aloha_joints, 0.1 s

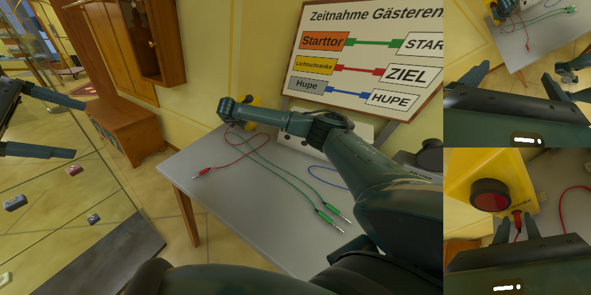R joints 80 38 -83 78 -149 87 110, 657 -350 54, 52 -58 -62, -84 -46 -28, 31. L joints 65 45 -26 105 -75 89 -49, 456 145 245, 18 -78 -61, -92 9 -38, 110. Torso joints 257. Base. Camera 109 -32 396, 72 -29 -62, -38 -93 0
[1.134, 0.783, -0.459, 1.838, -1.312, 1.553, -0.853, 1.00, 1.399, 0.662, -1.448, 1.356, -2.604, 1.525, 1.912, 0.28, 0.257, 0.000, 0.000, 0.000]

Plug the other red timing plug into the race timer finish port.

[1.134, 0.783, -0.459, 1.838, -1.312, 1.553, -0.853, 1.00, 1.400, 0.661, -1.448, 1.361, -2.604, 1.531, 1.915, 0.28, 0.257, 0.000, 0.000, 0.000]
